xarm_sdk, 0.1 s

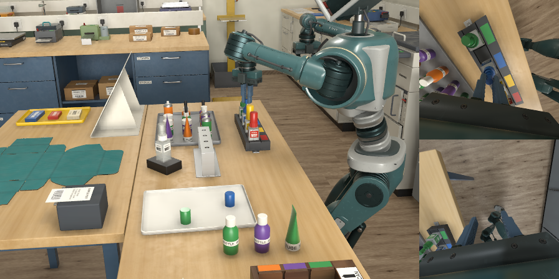R 308 -418 191, 0 0 -100, -82 -58 0, 52. L 442 -72 131, 0 0 -100, -99 16 0, 15. Base. Camera -236 1572 650, 43 -83 -36, -89 -45 -2
right.set_servo_cartesian([307.6, -417.8, 190.9, -179.9, 0.0, -54.8])
right.set_gripper_position(403)
left.set_servo_cartesian([441.6, -71.6, 131.3, -179.9, -0.1, -99.3])
left.set_gripper_position(115)
base.move(0.0, 0.0, 0.0)

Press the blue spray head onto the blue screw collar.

right.set_servo_cartesian([308.2, -418.0, 190.7, -179.9, 0.0, -54.8])
left.set_servo_cartesian([442.1, -70.7, 120.3, -180.0, 0.1, -99.4])
left.set_gripper_position(0)
base.move(-0.1, 0.2, 0.0)
